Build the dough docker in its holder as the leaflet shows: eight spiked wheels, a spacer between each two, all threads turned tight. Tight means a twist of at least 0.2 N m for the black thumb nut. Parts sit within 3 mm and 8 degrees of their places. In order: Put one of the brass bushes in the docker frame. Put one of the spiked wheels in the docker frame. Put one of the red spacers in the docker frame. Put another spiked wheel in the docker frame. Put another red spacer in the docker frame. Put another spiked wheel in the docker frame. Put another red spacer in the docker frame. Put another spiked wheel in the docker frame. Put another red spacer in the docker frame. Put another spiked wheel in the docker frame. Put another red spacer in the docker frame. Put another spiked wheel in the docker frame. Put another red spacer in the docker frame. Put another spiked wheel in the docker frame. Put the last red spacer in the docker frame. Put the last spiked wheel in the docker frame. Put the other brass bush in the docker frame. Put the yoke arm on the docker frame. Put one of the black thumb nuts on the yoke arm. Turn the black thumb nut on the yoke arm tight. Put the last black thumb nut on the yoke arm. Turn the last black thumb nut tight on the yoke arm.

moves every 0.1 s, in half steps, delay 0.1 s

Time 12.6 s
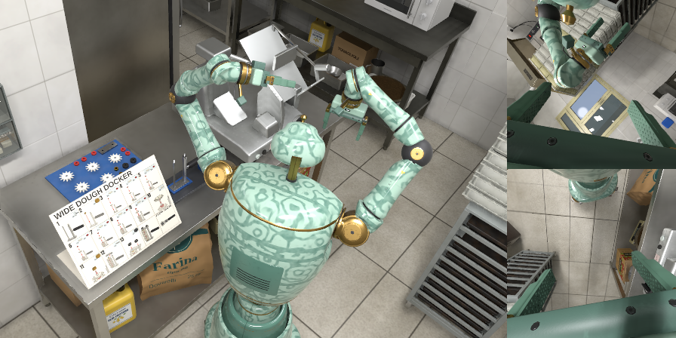C545 R606765563500600501409500540110e653740518 L550714559598515514481547586110e466759591

L483460424511518464500
L478462420511518464500
L474464419511520464500
L470468418511522466500
L466474418511522468500
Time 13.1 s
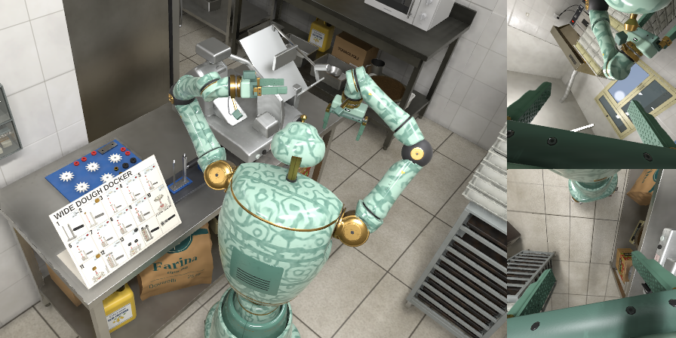C545 R605765563500600501409500540110e653740518 L544704536598480495512537592110e466759591

L459478417511524468500
L456482418512524470500
L452486418512526470500
L448490419512526472500
L444494421514528472500
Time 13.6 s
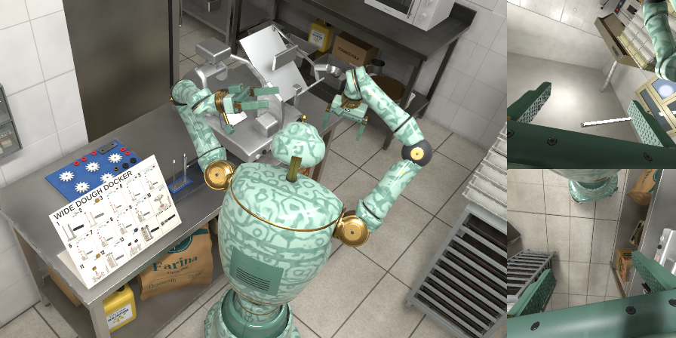C545 R605765563500600501409500540110e653740518 L533701516587459474537522590110e466759591

L438498424514528472500
L435500429514528474500
L429504432514528474500
L428508434514528474500
L424512436517528475500
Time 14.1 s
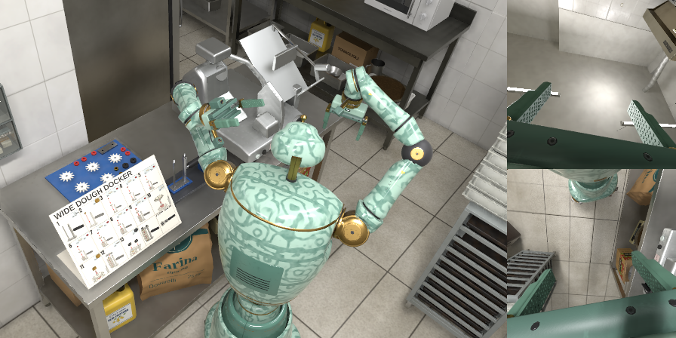C545 R605765563500600501409500540110e653740518 L516702498566446448561499579110e468759592

L421516441517530475500
L417518447517530475500
L414520452517528475500
L410524455516528473500
L407526459516528473500
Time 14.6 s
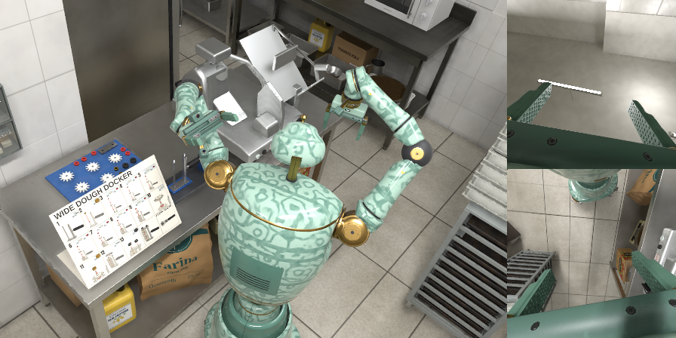C545 R605765563500600501409500540110e653740518 L494707483538444426575472560110e473757594

L408526467517526475500
L411526475517524475500
L422526481515522478500
L435522487512518482500
L459512494508512489500
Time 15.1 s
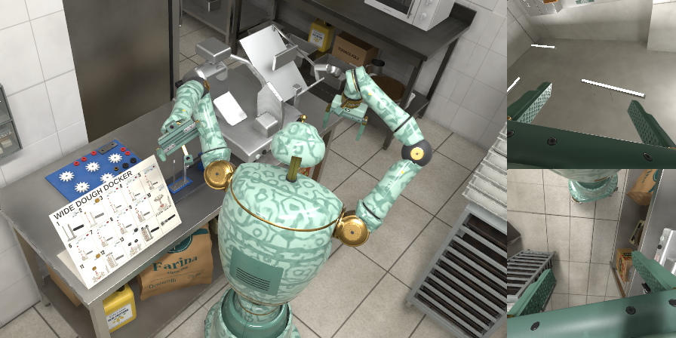C545 R605765563500600501409500540110e653740518 L474715477512451414578450539110e479754595

L481504497
hold
hold
hold
hold
L475514498503508493500
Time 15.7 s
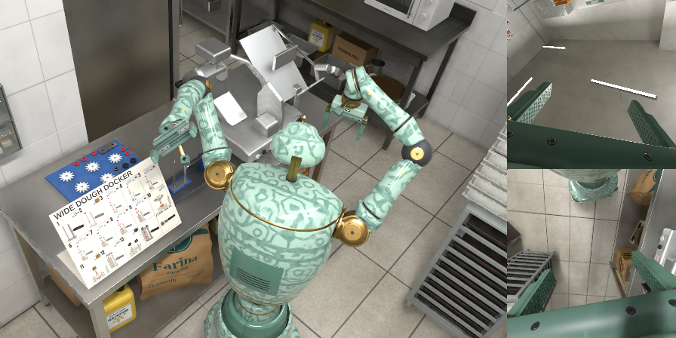C545 R605765563500600501409500540110e653740518 L471715476509452413578448536110e479754595

L451530495508518487500
L431542498513524482500
L420548504515528480500
L415548513515530476500
L414546517512532474500
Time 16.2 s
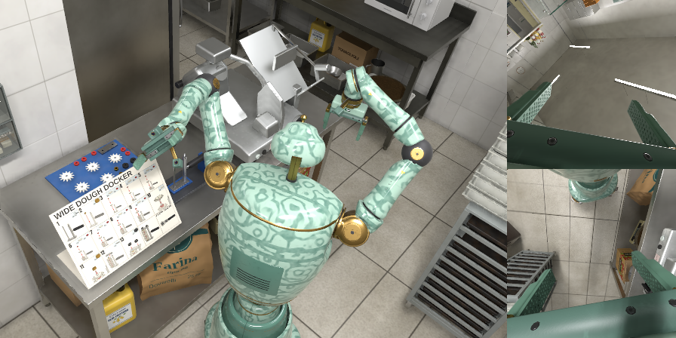C545 R605765563500600501409500540110e653740518 L454726477483463409573434514110e489750595

L416544520512532474500
L417544524512530474500
L418544530510530472500
L418546534510530472500
L420546536510528472500
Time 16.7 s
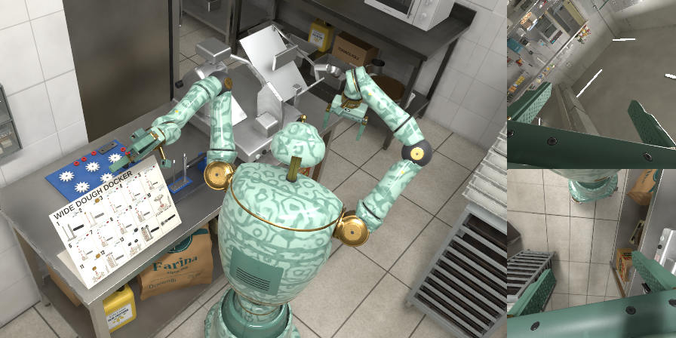C545 R605765563500600501409500540110e653740518 L430739485450481415554417487110e499744590

L423546538510528470500
L425548539511528468500e523470464
L428550543511526468500e517470463
L430554545509524468500e504478469
L432556548509524466500e496484474
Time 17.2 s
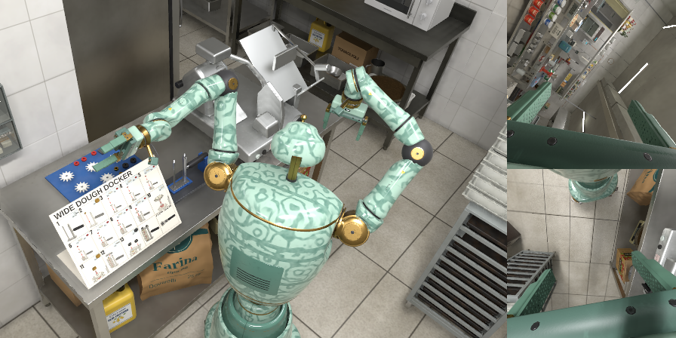C545 R606765563500600501409499540110e653740518 L413751494432503426528409471110e503738583

L435558550509522466500e487488482
L437558554509522466500e480494489
L441562555509520464500
L448564556509520462500
L452566560507518463500
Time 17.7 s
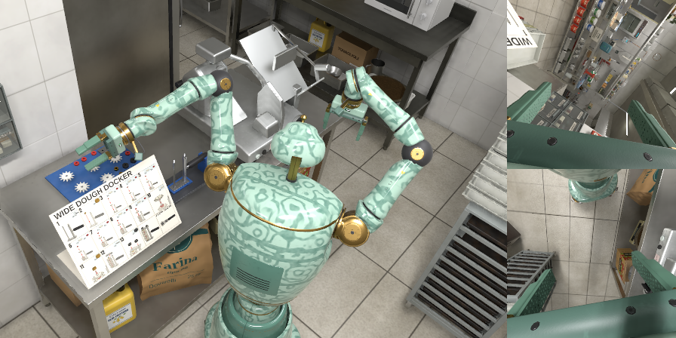C545 R605765563500600501409499540110e653740518 L397767508426531441492408461110e496738582

L456566561507516465500e460516516
L461568562507516463500e457524523
L463568566505516463500e455530525
L469570567502514461500
L476572568502512461500
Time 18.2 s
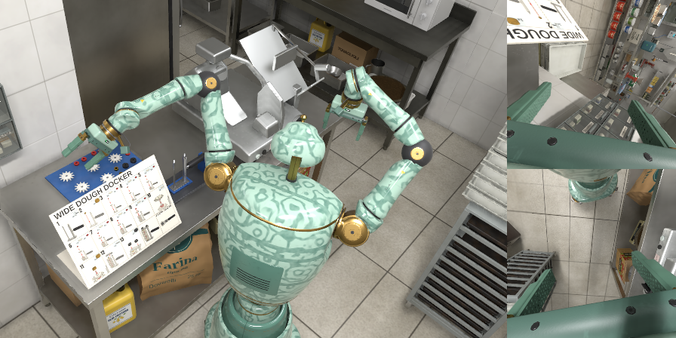C545 R605765563500600501409499540110e653740518 L387785525434558453458419460110e485745588

L480572568502512461500
L484572569500512462500
L490572570498510462500
L494574572496510460500
L501572573496510460500e469526507
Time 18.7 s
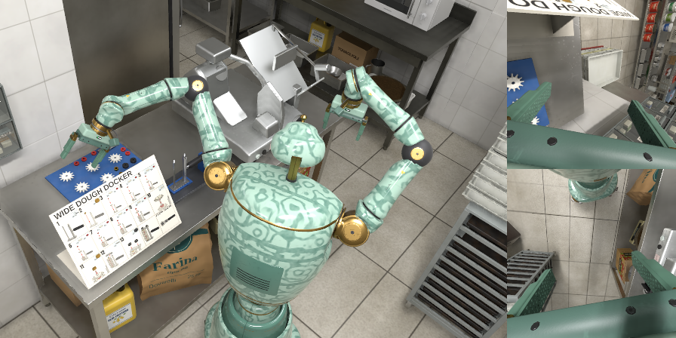C545 R605765563500600501409499540110e653740518 L383804543454578458429439465110e476754592

L505572572494510462500e471526506
L509570572492512463500
L513570573490512463500
L517568574489512463500
L521568576487512464500
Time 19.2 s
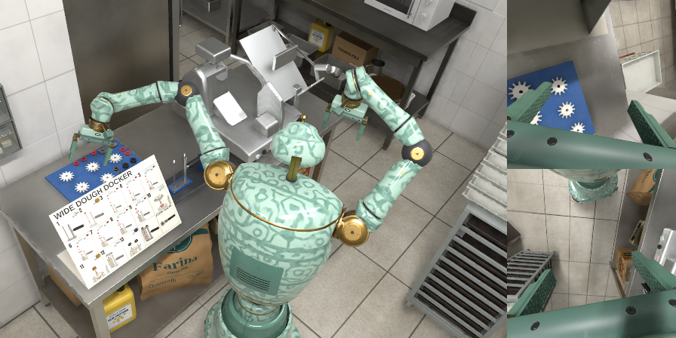C545 R605765563500600501409499540110e653740518 L385823563478586454409465477110e468763595

L525566575485514466500e477540511
L528562577483516468500e480542513
L532558578481520470500e486544516
L534556578480520473500
L533550574479520479500
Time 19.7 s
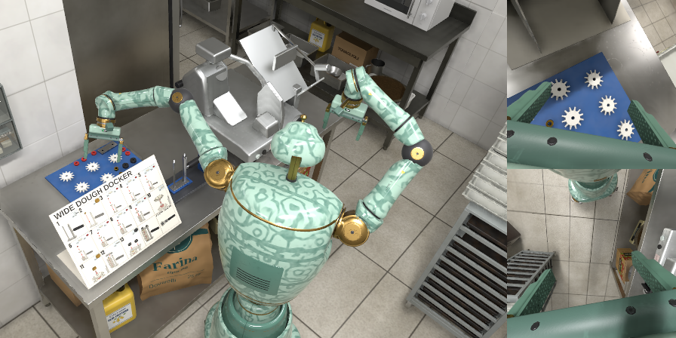C545 R605765563500600501409499540110e653740518 L393839583495582442401490495110e464775600

L530540566482520485500
L526532553484518488500
L520524540489516492500
L511514521
hold
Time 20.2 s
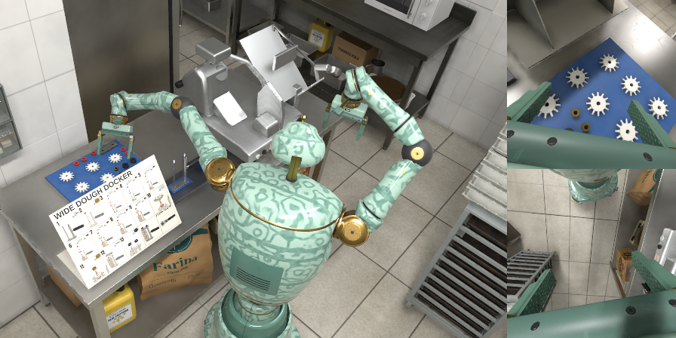C545 R605765563500600501409500540110e653740518 L398847596493574433401500511110e466785604

L500500500500500500500
L500498500
hold
hold
hold
L500498498
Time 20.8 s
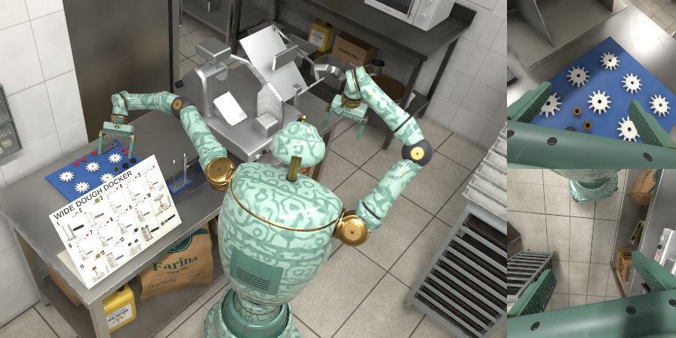C545 R605765563500600501409500540110e653740518 L398847596493574433401500511110e466785604

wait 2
L502506502500502500460
L505518503500506500460
L509538507500510500460
L514556510500516500460
L516564512502518500468e536536525
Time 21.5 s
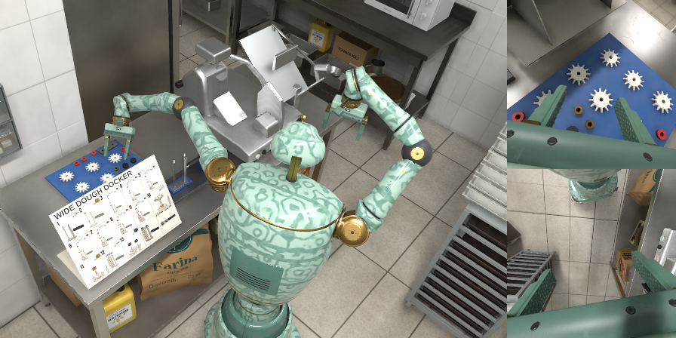C545 R605765563500600501409500540110e653740518 L400852597490574433401500516044e469788607

L516562512502518500500e536542525
L511548508502514500500e529536518
L507530505500508500500e516524510
L502512502e507510503
Le502500500
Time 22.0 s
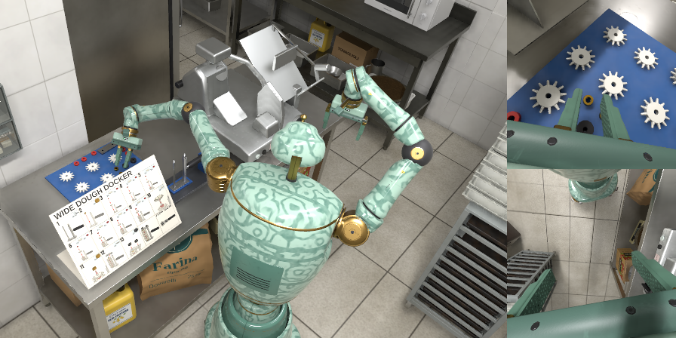C545 R605765563500600501409499540110e653740518 L403865599482574435404500527027e475796611

hold
hold
L499506496
L497514490
L496526486
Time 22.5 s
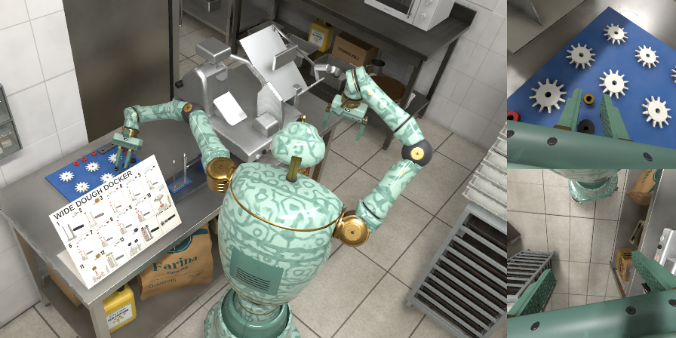C545 R605765563500600501409500540110e653740518 L402866599482574435404500527027e475797611

L496534484502500500500
L496532486
L499522492
L500512498
L500506500
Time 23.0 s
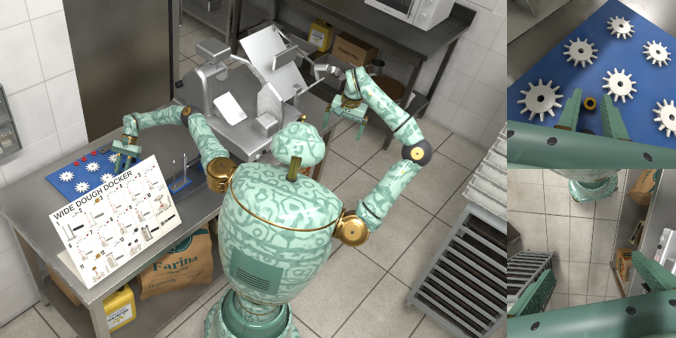C545 R605765563500600501409500540110e653740518 L402873596482575436404500527027e474801611

hold
hold
L500498500500502500486
hold
L500498500500500500500
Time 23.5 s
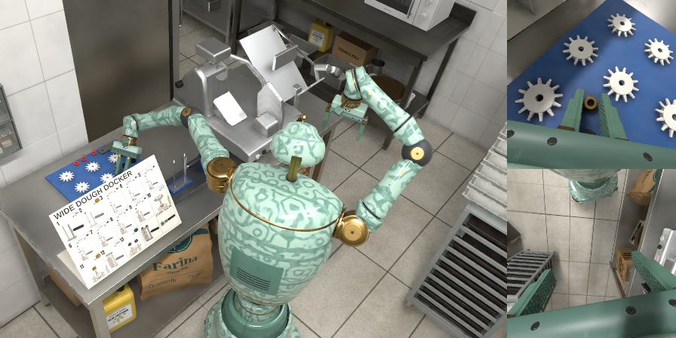C545 R605765563500600501409500540110e653740518 L402873597481575436404500528017e474801611

hold
hold
hold
L500488498
L502474498
L508454497
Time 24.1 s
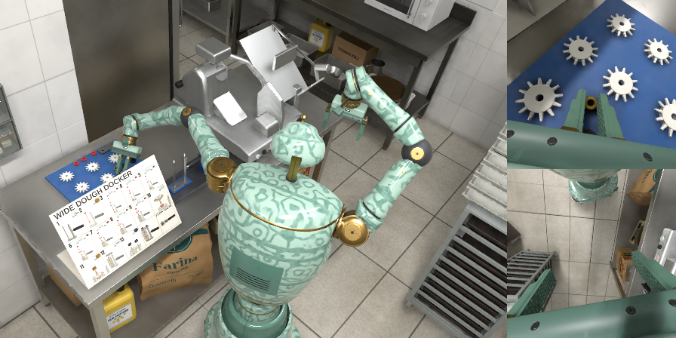C545 R605765563500600501409500540110e653740518 L402871596482575436404500528017e474799611

L516442496500498500500e519454503
L518446495500488500500
L519458495498478500500
L525462492498470500500
L533456491500466500500
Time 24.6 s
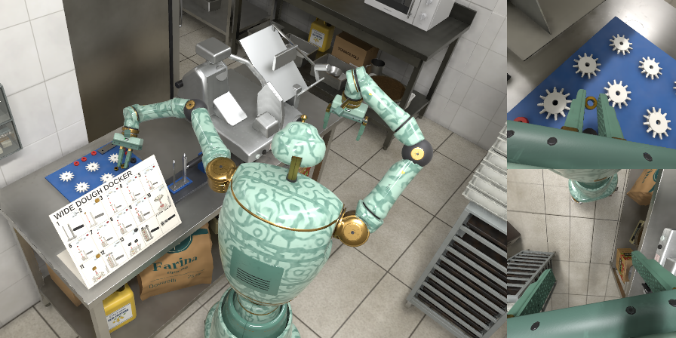C545 R605765563500600501409500540110e653740518 L407859596490574434401500515017e476791611

L539450490500464500500
L543446490500462498500
L545446489500462498500e494456487
L543446490500462498500
L543446490500462500500
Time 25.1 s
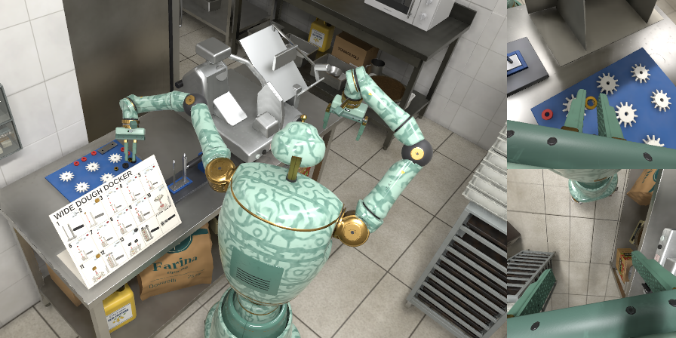C545 R605765563500600501409500540110e653740518 L416847594510575434401500486017e476780608

L543444490500462500500
L545446489500462498500
L543448490500462498500
L539454490498462498500
L537462492498464498500e495462479
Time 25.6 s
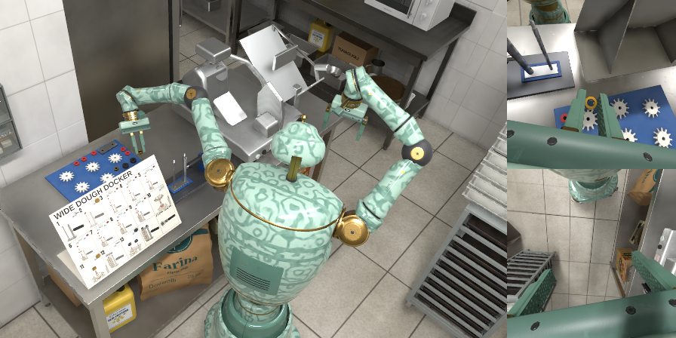C545 R605765563500600501409500540110e653740518 L427833592531575441411500454017e477770605

L535470493500464500500
L535476493500464500500
L547478489500470500500
L563480487500478498500
L577490485500480500500e554468498
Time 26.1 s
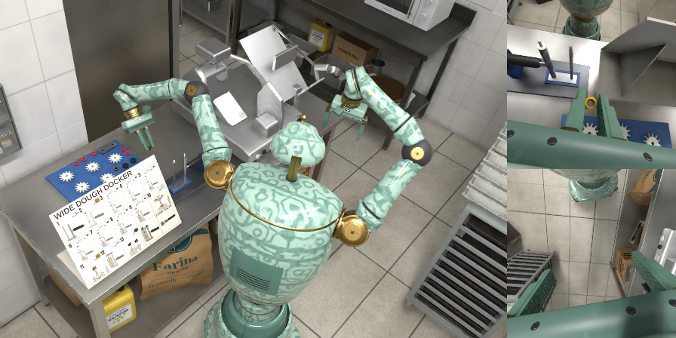C545 R605765563500600501409500540110e653740518 L438826590547574452429500430017e482762602

L578502482500478500500
L560508485500482498500
L537508490500488498500
L518504495
hold
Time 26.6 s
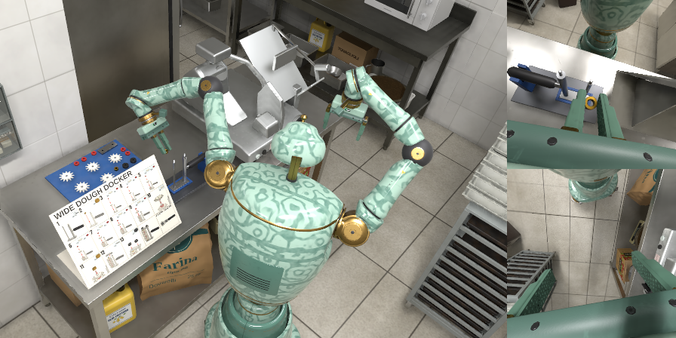C545 R605765563500600501409500540110e653740518 L453827587554574459440500420017e491758602

hold
hold
L507500493
L518500483
L530498473
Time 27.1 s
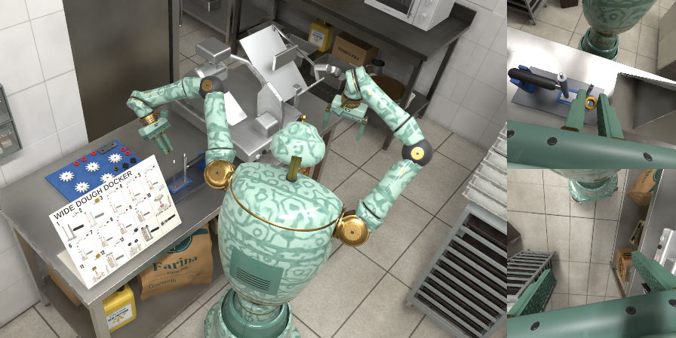C545 R605765563500600501409500540110e653740518 L455827586554574459440500420017e492758602

L534500471
L525506478
L512514488
L503518495
L500518500e496504503
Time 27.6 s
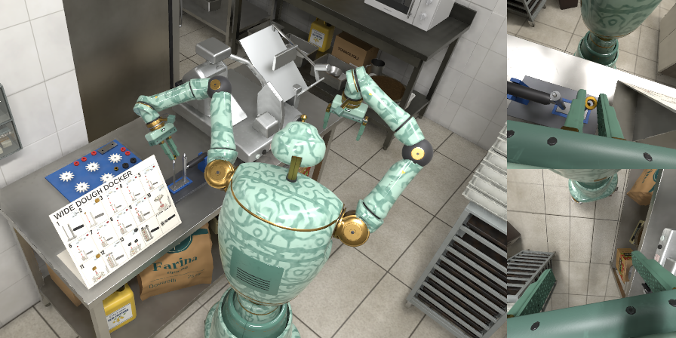C545 R605765563500600501409500540110e653740518 L461829581554574459440500420017e497759604

L500516500
L500516500
L500518498
L498520500
L498526500
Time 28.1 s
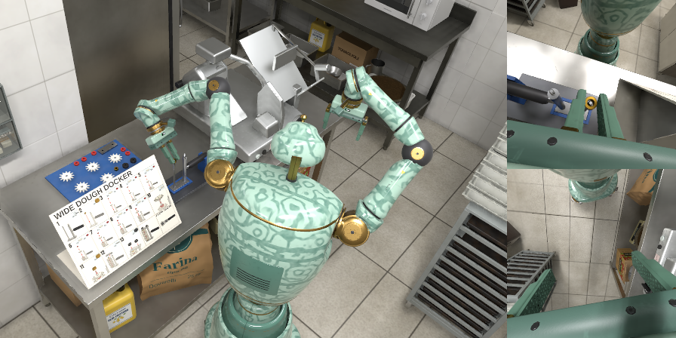C545 R605765563500600501409500540110e653740518 L461833581554574459440500420017e496761605

L500536498
L500558498
L500576500
L500584500500500502500e479546519
L498586500
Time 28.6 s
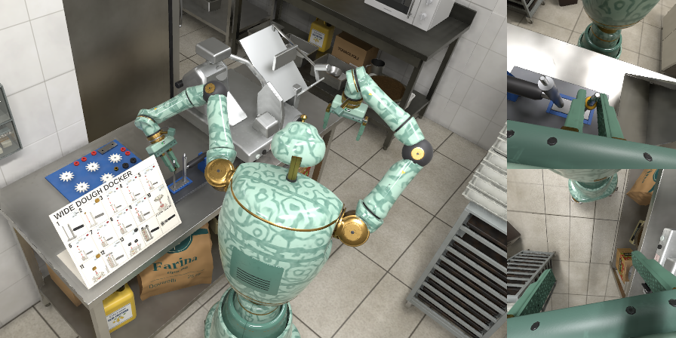C545 R605765563500600501409499540110e654740518 L461848581554574459440500420017e492771609

L498584498
L500578498
L500558500
L500538500
L500518500
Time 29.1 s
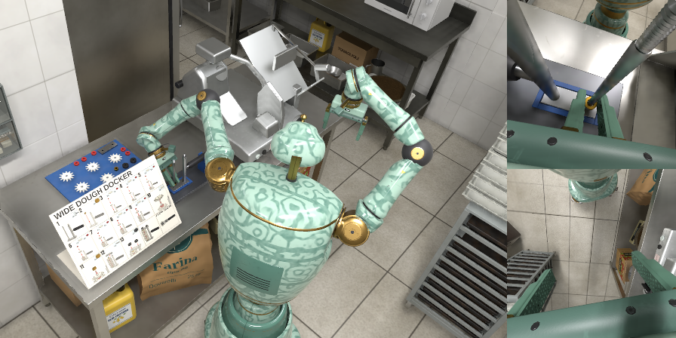C545 R605765563500600501409500540110e654740518 L461867581554574459440500420017e487782613

L500506498500500500510
L498500500500500500506
hold
L500500498
hold
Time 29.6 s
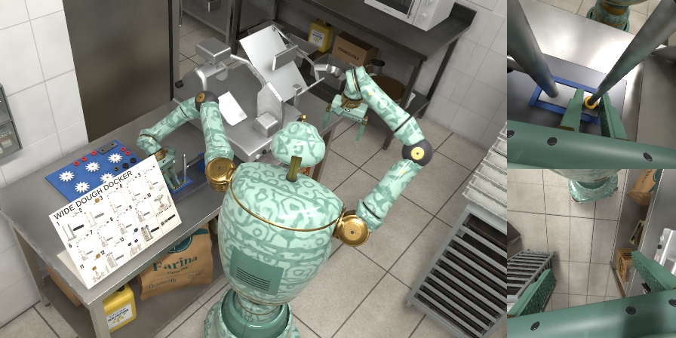C545 R605765563500600501409500540110e654740518 L461869581553574459440500420023e487783613

hold
hold
L493492505
L482484513
L465474521
L453470525500502500540
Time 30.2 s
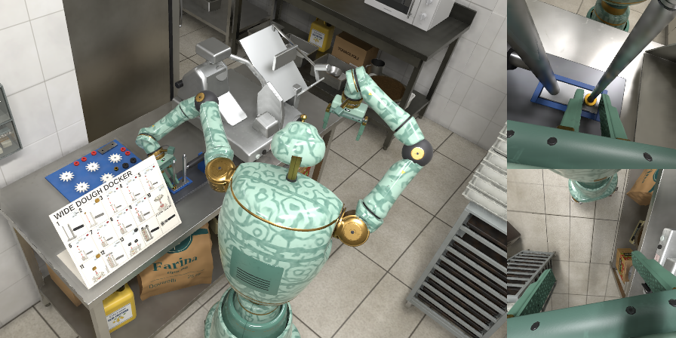C545 R606765563500600501409499540110e654740518 L457866584553574459440500420023e485781612

L450476517500512500540
L450488505500522500540
L445498498500530500540
L436500493500534500540e478520499
L428502492500536500523
